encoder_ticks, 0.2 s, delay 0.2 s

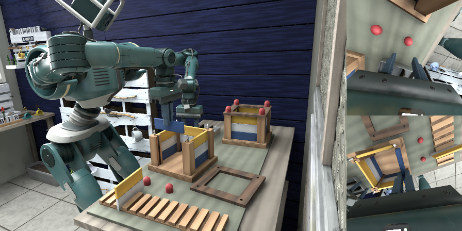R joints 102 28 -99 107 -81 84 -93, 411 -71 206, 1 0 -100, -16 -99 0, 7. L joints 91 53 -113 122 78 -71 -13, 363 207 71, 0 1 -100, -100 -10 0, 43. Torso joints 292. Base. Camera 820 -773 451, -47 84 -27, 88 47 -6
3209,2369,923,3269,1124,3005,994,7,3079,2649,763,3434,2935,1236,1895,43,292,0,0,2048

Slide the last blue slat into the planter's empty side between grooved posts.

3205,2358,928,3263,1125,3003,970,0,3066,2632,764,3425,2925,1246,1913,43,292,0,0,2048
